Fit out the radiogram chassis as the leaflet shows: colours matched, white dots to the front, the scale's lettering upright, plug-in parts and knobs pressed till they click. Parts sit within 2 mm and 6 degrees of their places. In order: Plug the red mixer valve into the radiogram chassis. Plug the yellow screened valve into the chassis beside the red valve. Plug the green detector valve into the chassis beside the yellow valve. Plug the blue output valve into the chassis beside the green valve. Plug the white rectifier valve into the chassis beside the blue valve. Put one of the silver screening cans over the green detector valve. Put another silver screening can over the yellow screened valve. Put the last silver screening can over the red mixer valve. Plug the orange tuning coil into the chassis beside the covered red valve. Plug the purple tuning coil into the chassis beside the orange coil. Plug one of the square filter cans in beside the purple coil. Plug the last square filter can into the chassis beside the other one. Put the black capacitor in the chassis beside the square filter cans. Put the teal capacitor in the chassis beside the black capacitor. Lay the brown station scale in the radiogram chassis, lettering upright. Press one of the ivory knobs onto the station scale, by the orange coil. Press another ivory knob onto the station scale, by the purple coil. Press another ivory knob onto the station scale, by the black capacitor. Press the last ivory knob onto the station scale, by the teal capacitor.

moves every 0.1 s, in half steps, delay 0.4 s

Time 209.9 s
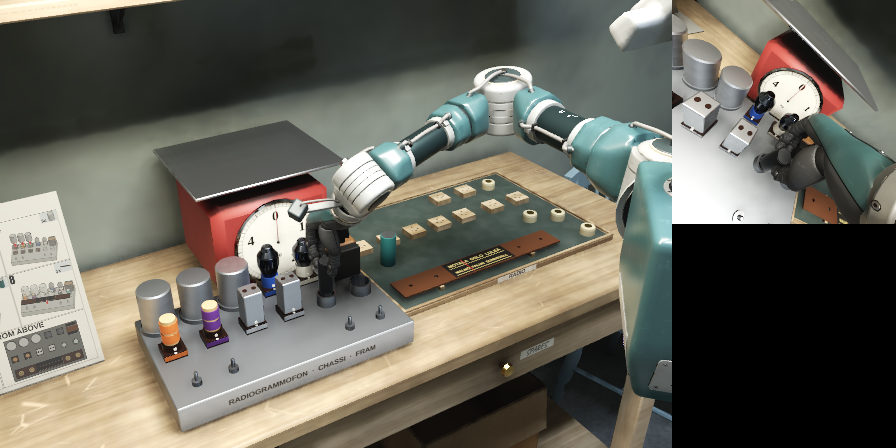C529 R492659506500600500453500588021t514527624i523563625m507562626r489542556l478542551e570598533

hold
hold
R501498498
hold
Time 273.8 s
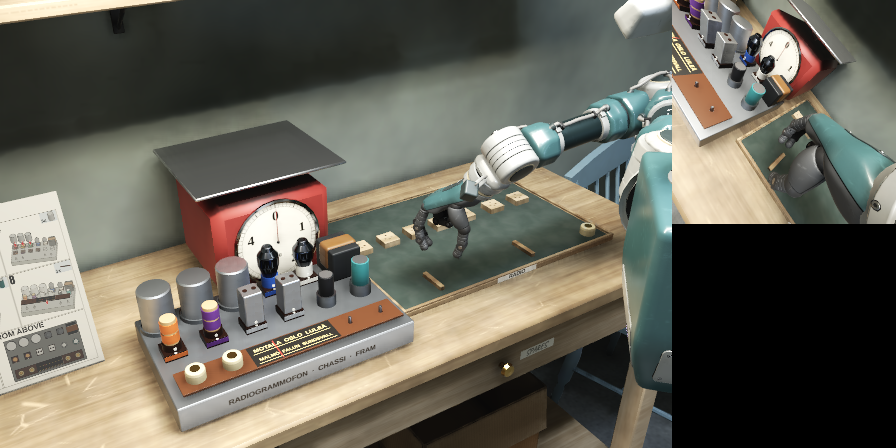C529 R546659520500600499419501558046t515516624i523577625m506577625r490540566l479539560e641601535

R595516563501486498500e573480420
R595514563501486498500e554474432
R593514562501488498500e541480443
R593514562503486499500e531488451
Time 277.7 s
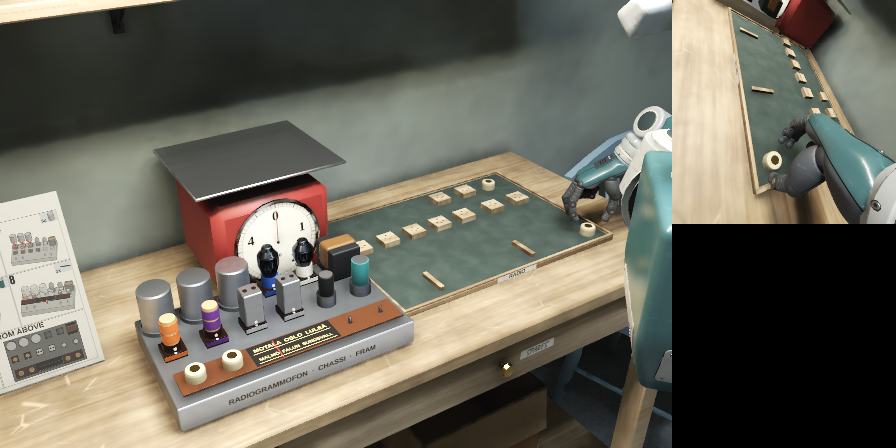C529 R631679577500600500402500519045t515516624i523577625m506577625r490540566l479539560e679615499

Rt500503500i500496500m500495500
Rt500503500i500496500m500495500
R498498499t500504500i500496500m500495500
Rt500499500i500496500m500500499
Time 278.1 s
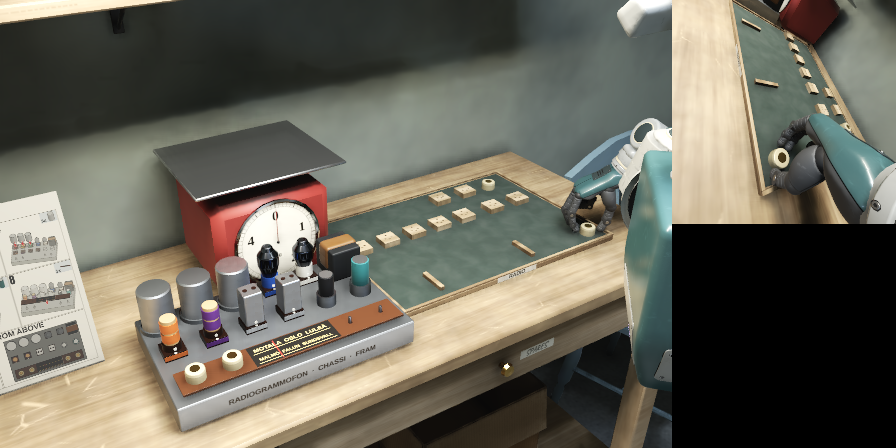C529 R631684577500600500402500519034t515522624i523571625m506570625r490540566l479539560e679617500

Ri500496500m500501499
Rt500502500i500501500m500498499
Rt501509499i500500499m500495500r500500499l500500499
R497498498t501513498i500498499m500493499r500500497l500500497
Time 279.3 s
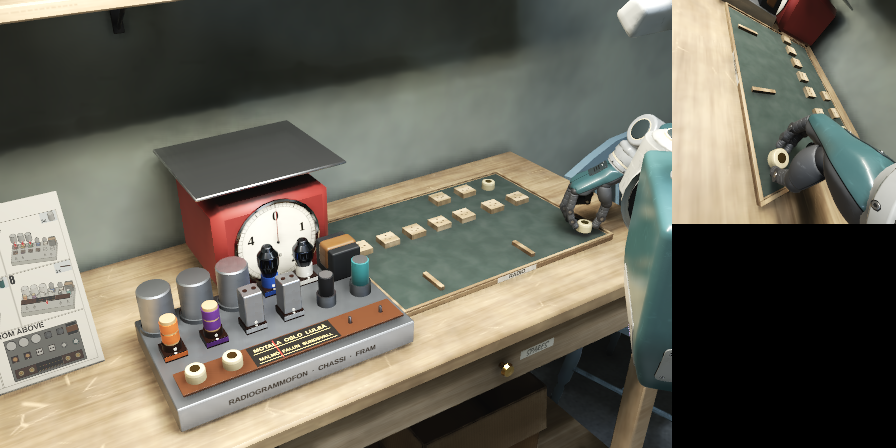C529 R626680575500600500402500522026t516524624i524565625m507565626r490540562l479540556e680615498

R397478443501518503500t500514497l500501498e482462534
R397478443499518502500t500513497e480470537
R399476442499518502500r500501499l500501499e473486542
R400476441499518502500e469502544
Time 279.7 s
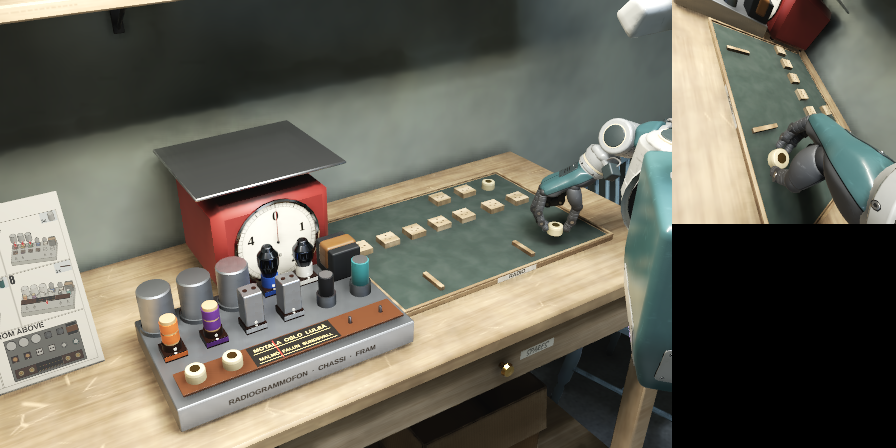C529 R607675564501600500406501534025t516524624i524565625m506565625r491540559l479540553e682607498

R401478439499518502500e461518549
R401476439499518502500r500501499e453526556
R405478437500518500500e442524563
R406478435500518500500e429520569
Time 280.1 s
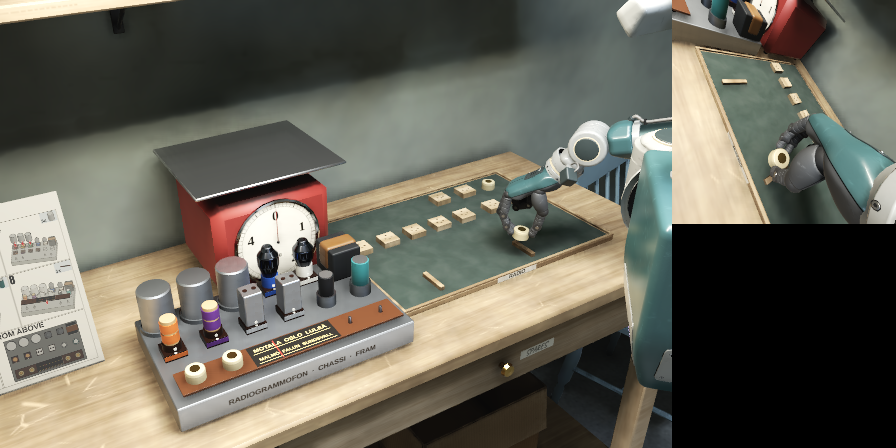C529 R587671553500600500411500545025t516525624i524565625m506564625r490541557l478541551e678600505

R408478431500518500500
R409478430499520502500
R412478429500520500500
R413478427498518499500
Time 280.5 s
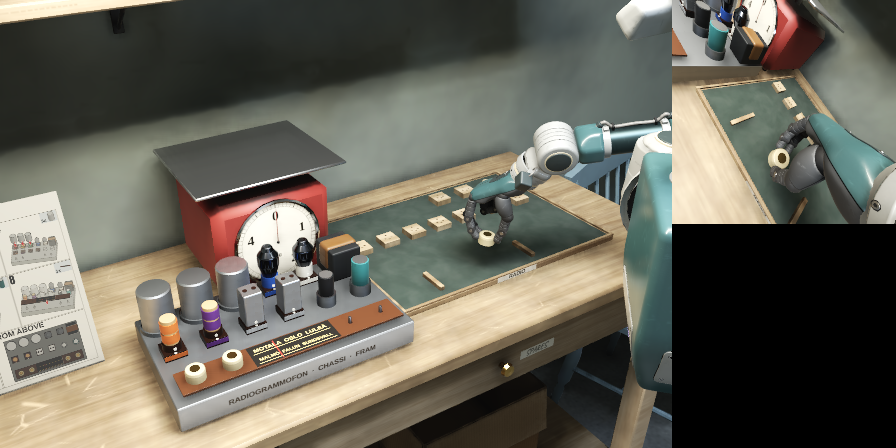C529 R567667541500600500417500556025t516525624i524565625m506564625r490542556l478542551e669604516

R415478424498518499500
R416480422500518500500
R418478423500518500500
R418480423500518500500t499513497e335458511
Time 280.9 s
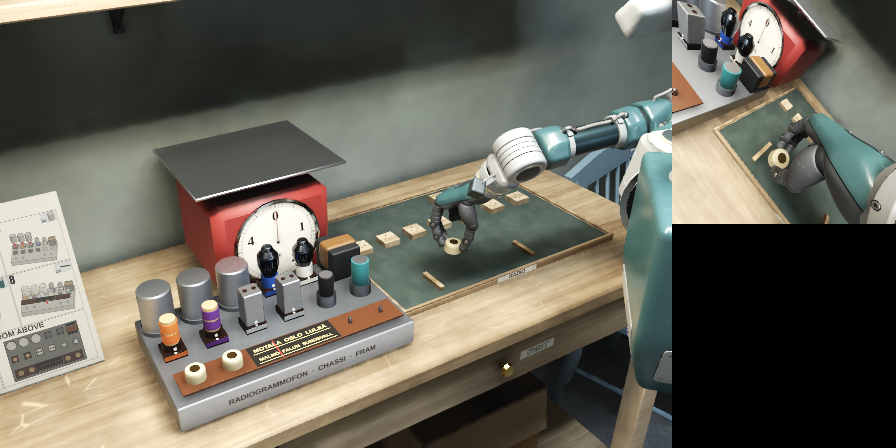C529 R549662528500600500425500567025t516525624i524565625m506564625r490543556l478542551e648604532

R418478423500518500500e336456491
R418478423500518500500
R418478426500518500500
R420482427500518500500
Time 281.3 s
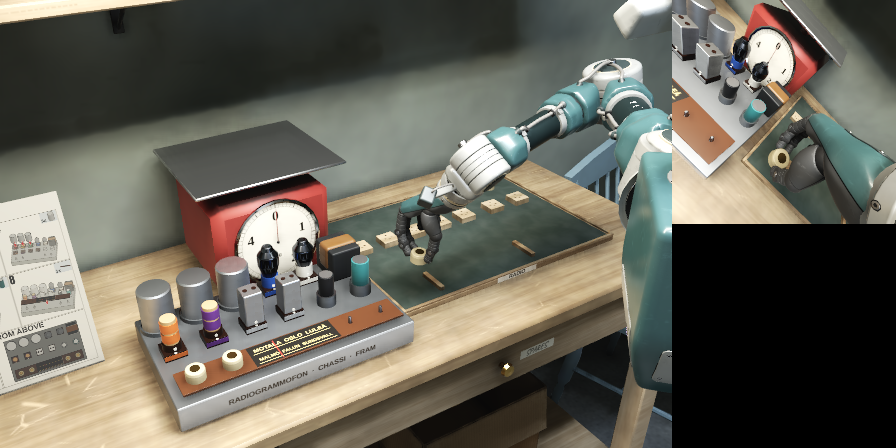C529 R531658513500600500434500575025t516525624i524565625m506564625r490543556l478542551e614597542

R430510433500516500500
R444540446500512500500e408508455
R470554468
R489550487499502502500
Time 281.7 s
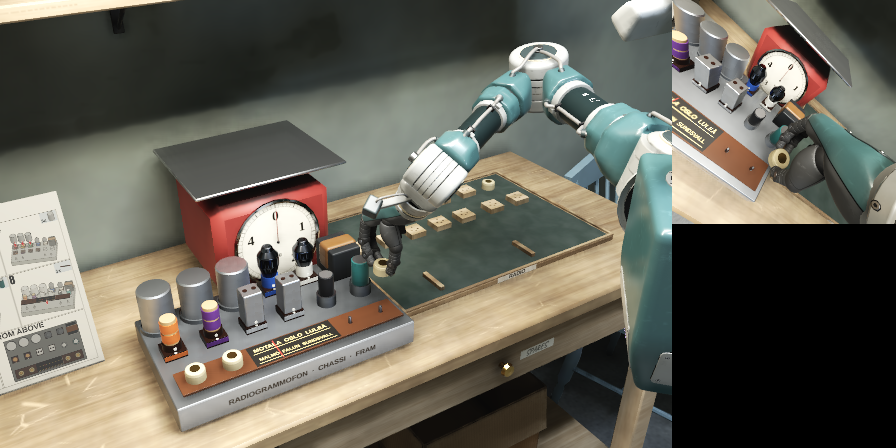C529 R514653498500600500445500583025t515525624i524564625m506564625r490543556l478542551e582589538

R504532498
hold
hold
hold
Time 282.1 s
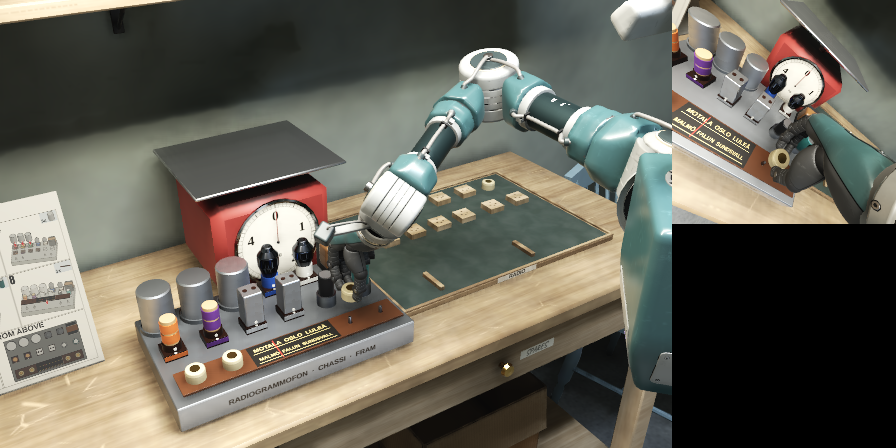C529 R502659487501600500452500588025t515525624i524564625m506564625r490543556l478542551e562590529

hold
hold
hold
R504498498
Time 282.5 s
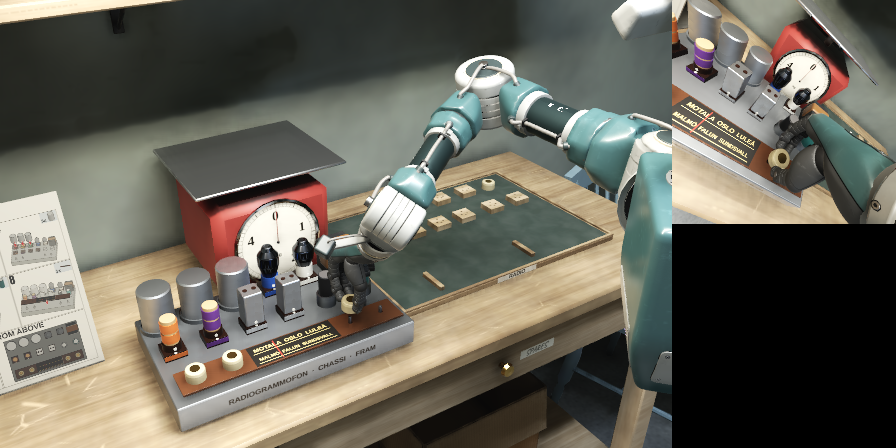C529 R502663487500600500452500588025t515525624i524564625m506564625r490543556l478542551e562592529

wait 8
R500508500
R499520502498500499500
R499526502
R500524500i499496499m500492497
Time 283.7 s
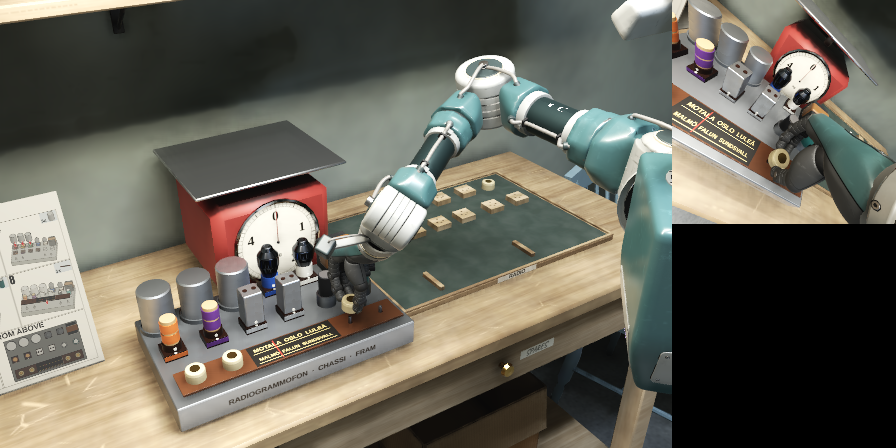C529 R502663487500600500452500588025t515525624i524564625m506564625r490543556l478542551e562592529

R499520497
R499518497500500500500
hold
R504504498
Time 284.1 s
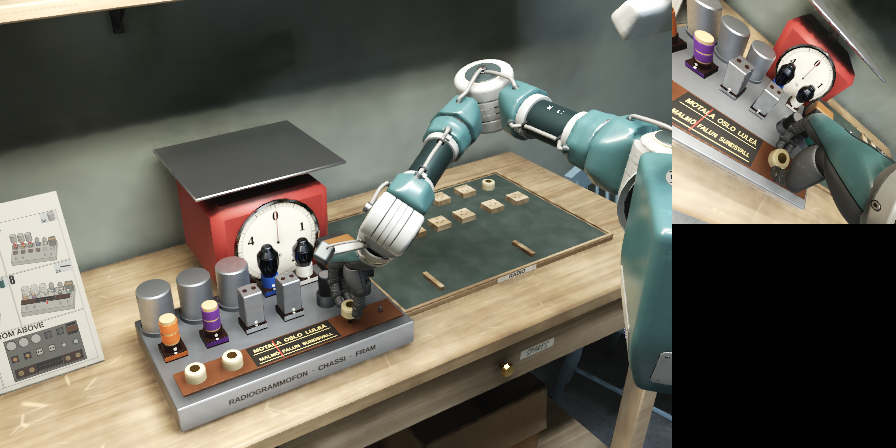C529 R502667488501600499452501588025t515525624i524564625m506564625r490543556l478542551e562594529

hold
hold
R501508498t500517496i499494499m500490496
R501516498t501529490i499488496m500484492r500500501l500500501
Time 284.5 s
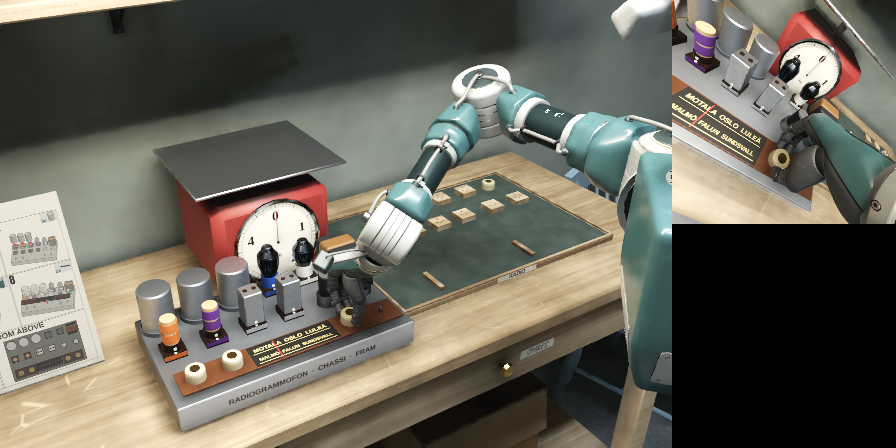C529 R501670488501600498452502588025t515525624i523565625m506564625r490543556l478542551e561596528

R501522498t503538484i498483494m499480490
R502522497
R504522498t503538484m499480491r500501499l500500499
Re497502498
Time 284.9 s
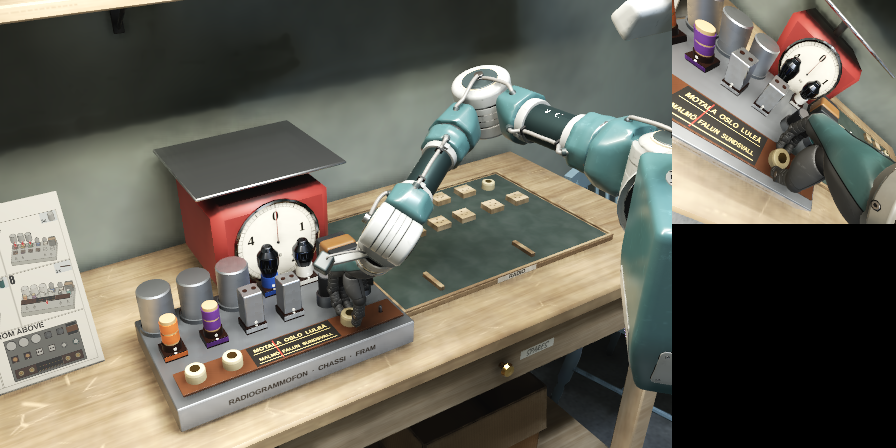C529 R502671488501600499452502588024t515525624i523564625m506564625r490543556l478542551e561596528

R503510499t505538484i498484494m500481493
R504504498499500497500
R502504497
R502504497
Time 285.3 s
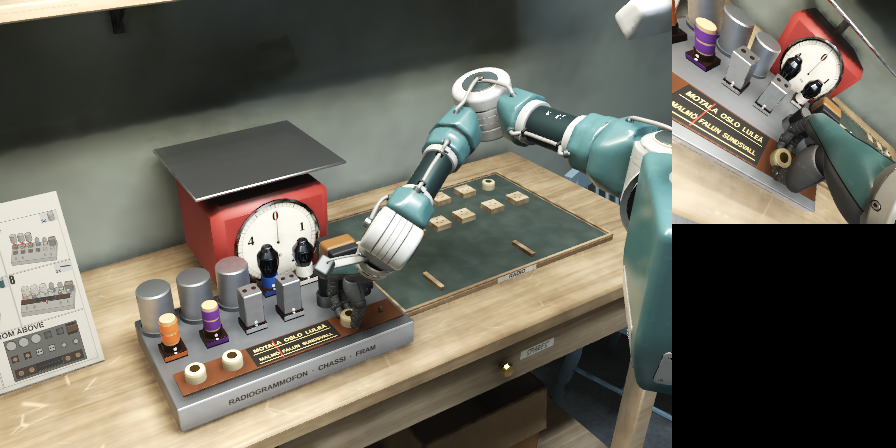C529 R501672488500600499453501588022t515526624i523562624m507563624r490543556l478542551e561597528

hold
hold
R501494498
R501486498
